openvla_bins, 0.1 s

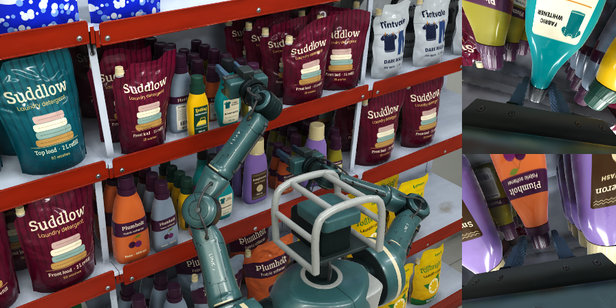R 181 -10 1996, -50 -37 78, -87 23 -45, 50. L -10 -230 1662, -47 -54 70, -88 23 -41, 40. Base. Camera 2121, 0 -88 -47

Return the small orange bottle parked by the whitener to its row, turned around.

128 128 128 128 128 128 143 128 128 128 128 128 128 10 128 128 128
